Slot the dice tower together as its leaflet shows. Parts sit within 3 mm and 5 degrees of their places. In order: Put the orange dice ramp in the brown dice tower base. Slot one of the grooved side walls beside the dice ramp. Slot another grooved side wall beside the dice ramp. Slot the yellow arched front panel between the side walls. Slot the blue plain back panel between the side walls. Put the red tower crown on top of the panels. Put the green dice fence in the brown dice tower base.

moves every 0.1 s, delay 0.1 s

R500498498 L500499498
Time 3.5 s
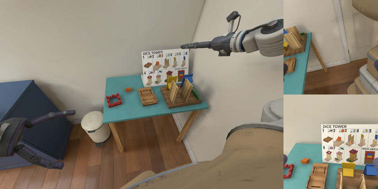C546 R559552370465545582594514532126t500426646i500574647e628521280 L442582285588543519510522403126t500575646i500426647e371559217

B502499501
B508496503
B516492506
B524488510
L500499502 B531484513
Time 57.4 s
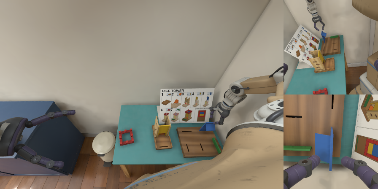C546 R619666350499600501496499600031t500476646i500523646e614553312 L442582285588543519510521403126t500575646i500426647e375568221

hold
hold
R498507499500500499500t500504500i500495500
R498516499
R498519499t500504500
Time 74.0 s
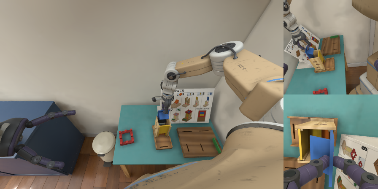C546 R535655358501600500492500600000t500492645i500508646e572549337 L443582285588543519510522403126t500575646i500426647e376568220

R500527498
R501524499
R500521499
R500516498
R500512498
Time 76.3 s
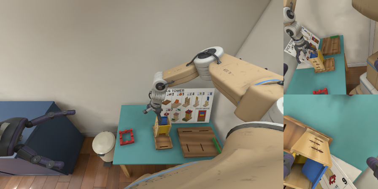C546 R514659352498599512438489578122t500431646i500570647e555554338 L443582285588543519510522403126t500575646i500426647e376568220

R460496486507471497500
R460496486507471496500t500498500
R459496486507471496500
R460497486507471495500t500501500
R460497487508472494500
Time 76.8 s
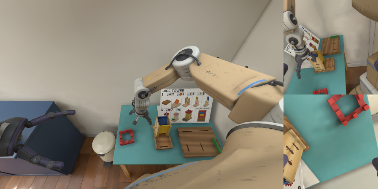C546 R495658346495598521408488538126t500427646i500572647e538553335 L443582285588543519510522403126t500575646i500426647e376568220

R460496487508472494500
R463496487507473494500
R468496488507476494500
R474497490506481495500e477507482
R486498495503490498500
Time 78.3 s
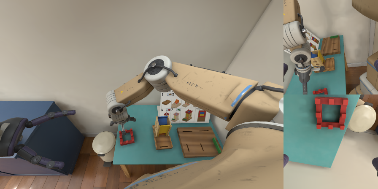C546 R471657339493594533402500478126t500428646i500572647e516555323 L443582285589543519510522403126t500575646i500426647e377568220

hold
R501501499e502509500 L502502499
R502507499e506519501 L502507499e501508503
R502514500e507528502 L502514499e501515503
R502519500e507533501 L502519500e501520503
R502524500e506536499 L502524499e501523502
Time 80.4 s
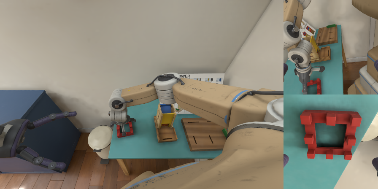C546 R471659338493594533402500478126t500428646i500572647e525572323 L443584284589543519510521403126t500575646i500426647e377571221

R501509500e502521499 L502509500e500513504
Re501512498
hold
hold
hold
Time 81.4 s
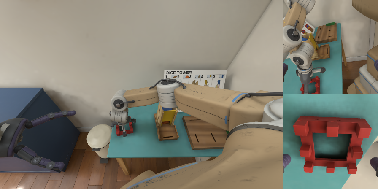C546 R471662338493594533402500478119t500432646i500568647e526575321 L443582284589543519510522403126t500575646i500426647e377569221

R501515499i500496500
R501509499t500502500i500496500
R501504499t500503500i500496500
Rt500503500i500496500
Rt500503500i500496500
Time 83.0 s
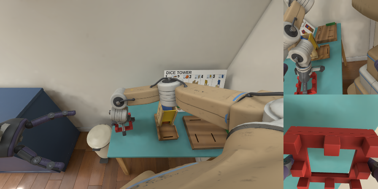C546 R471651338492594534402499479097t500443647i500556647e526568325 L443582284589543519510522403126t500575646i500426647e377569221

R512444501499503499500e496442518
R524449503499503499500e507437519
R538459506500503499500e522445519
R548469507500503498500e531455516 Le500498502
R553478507499503498500e537461513 Le500497502
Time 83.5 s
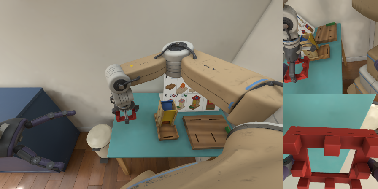C546 R480627340493594535402499483097t500443647i500556647e530544333 L443582284589542519510522403126t500575646i500426647e377569221

R555484507e539463509
R556487507499502499500e544464506
R556487507499503499500e547471503
R555486507499503499500e552482501
R556487507499503499500e557491498
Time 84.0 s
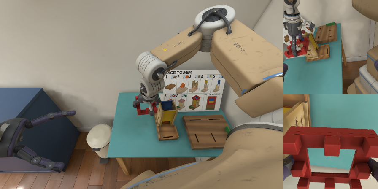C546 R508619344495594535401500487097t500443647i500556647e552525337 L443582284589543519510522403126t500575646i500426647e377569221

R553489507e556496494
R548493506500502500500
R538500505500502500500
R527508503
R514512502
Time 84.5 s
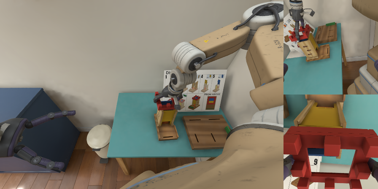C546 R533616348496594534400499490097t500443647i500556647e581524334 L443582284588543519510522403126t500575646i500426647e376569221

R504513500
R500510499
R500506498
hold
R500499498
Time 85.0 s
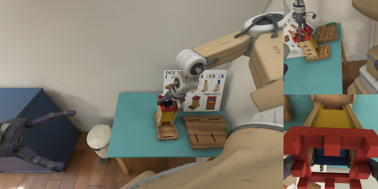C546 R537622349497594534400500491097t500443647i500556647e584529334 L443582284588543519510522403126t500575646i500426647e377569221

hold
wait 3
R499498498
R498498498
hold
hold
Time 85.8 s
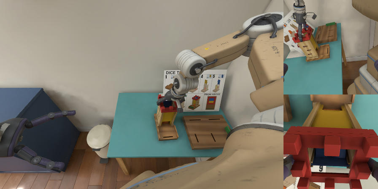C546 R537622349497594534400500491097t500443647i500556647e583529334 L443582284588543519510522403126t500575646i500426647e377569221

hold
R501500499
R502501499
R501502499
R500503498
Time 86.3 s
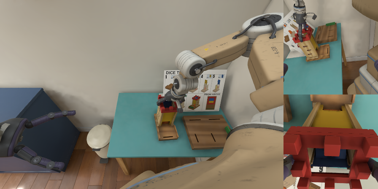C546 R537623349497594534400500491097t500443647i500556647e584530334 L443582284588543519510522403126t500575646i500426647e377569221

R500503498
R501504499
R501505499
R500505499
R500504499
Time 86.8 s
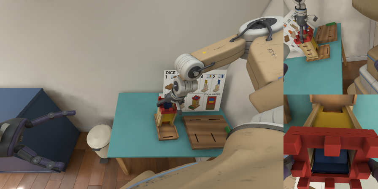C546 R537626349497594534400500491097t500443647i500556647e583532335 L443582284588543519510522403126t500575646i500426647e377569221

R500503499
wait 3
Rt500512501i500480501
Rt500500501i500500501
R500498498t500498500i500502500
R500497498t500496500i500504500
R500490499t500491500i500509500
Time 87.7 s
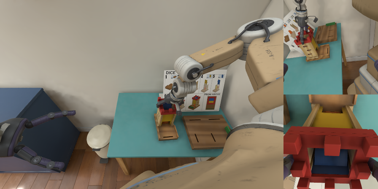C546 R537627349497594534400500491101t500441647i500558647e583532335 L443582284588543519510522403126t500575646i500426647e377569221

R500482499t500490499i500510499
R500478499t500494499i500505499
R501480499t500499500
R501488499t500501500
hold
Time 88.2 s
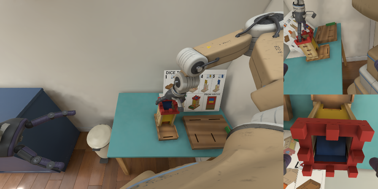C546 R537619349497594534400500491118t500432646i500567647e585528333 L443582284588543519510522403126t500575646i500426647e377569221

hold
hold
R516492503t500506500i500494500
R534486508t500512500i500487500
R547484512
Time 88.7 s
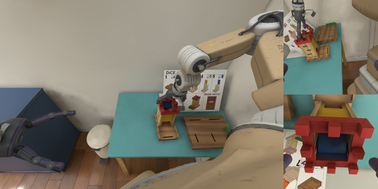C546 R540618349497594534400500491115t500434646i500566646e588528332 L443582284589543519510521403126t500575646i500426647e377569221

R551487514t500508500i500488500
R553493515t500505500i500488500
R554499515500501499500t500504500i500487500
R552505513498501498500t500505500i500488500
R552509509496501498500t500507500i500488500
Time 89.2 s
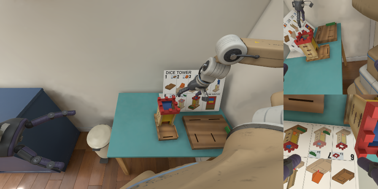C546 R566613357496594533400499491083t500447646i500546646e615537313 L443582285588543519510522403126t500575646i500426647e376569221

R552510501493501499500t500509500i500488500
R552508492492502499500t500509500i500488500
R550504481491502498500t500508500i500488500e512502479
R547501472491501498500t500510500i500495500e512495478
R544499466491501498500t500512500i500495500e511490477 Le500500501
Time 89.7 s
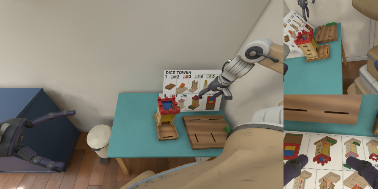C546 R593619356498598520400499493054t500459646i500529647e624545299 L443582285588543519510522403126t500575646i500426647e376569221

R542498463491502498500t500512500i500497500e510487477 Le500500503
R540497462491502498500t500505500i500499500e508483479 Le500499502
R540498463491502498500t500505499i500489498e506481480
R540503463493501498500t500505500i500499500e505479478
R537509463496501499500t500508498i500490497e503476477
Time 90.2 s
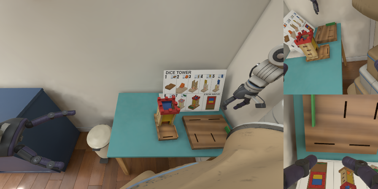C546 R619619336500600503400501496033t500472646i500521646e630535283 L442582285588543519510522403126t500575646i500426647e376569221

R530523467t500502500i500503501e501480483
R522535474i500503501e500492493
R511544483e500507504
R501545491e500515511
R497540495
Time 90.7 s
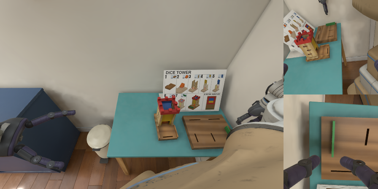C546 R631636322501600500400501497030t500476646i500523646e630533281 L442582285588543519510521403126t500575646i500426647e376568221

R497531496
R498516497
hold
R499499499
hold
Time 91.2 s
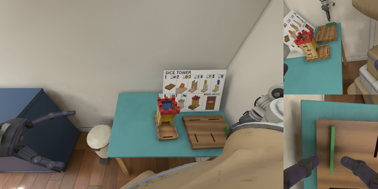C546 R630648321501600500400501497031t500476646i500523647e629536284 L442582285588543519510522403126t500575646i500426647e376569221

R499500499t500504500i500495500
R498509500499499500500
R498519501t500504500i500495500
R499522502499499500500t500504500i500495500
R500519500t500504500i500495500
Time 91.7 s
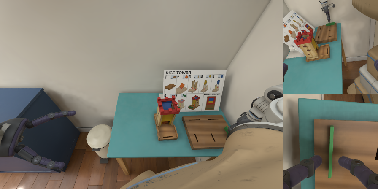C546 R629652322501600499400501496023t500479646i500519647e628538288 L442582285588543519510522403126t500575646i500426647e376569221

R500513498t500504500i500495500
R500507498t500504500i500495500
R499502498t500504500i500495500
Rt500504500i500495500
R500499499t500504500i500495500
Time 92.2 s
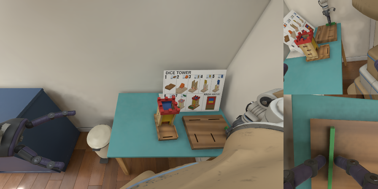C546 R629659322501600499400501495009t500486646i500511647e626541294 L442582285588543519510522403126t500575646i500426647e376569221

Rt500504500i500495500
Rt500504500i500497500
Rt500502499i500495498
Rt500507496i500487493
Rt500512494i500479489
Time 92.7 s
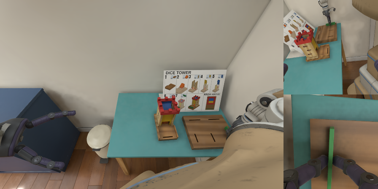C546 R630659322501600499400501495003t500489646i500509647e626541294 L442582285588543519510522403126t500575646i500426647e376569221

Rt500514493i500478488
R500496499
R500486499
R499474498500499500500
R496461497500491500500
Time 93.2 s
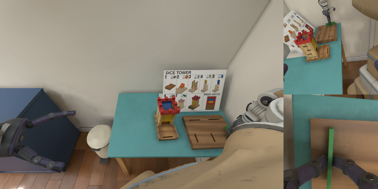C546 R630656322501600499400501495000t500490645i500507646e628539290 L442582285588543519510521403126t500575646i500426647e376569221

R491453495500482500500
R478458490500477500500
R465468486499476499500
R455485482499476499500
R450498480499476500500
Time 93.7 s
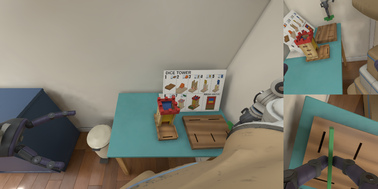C546 R621638319502600500406502466000t500490645i500507646e630531280 L442582285588543519510522403126t500575646i500426647e376569221

R448506479499476500500
R449508480499477500500
R447509482499477500500
R448509487499477500500
R446510494499477500500
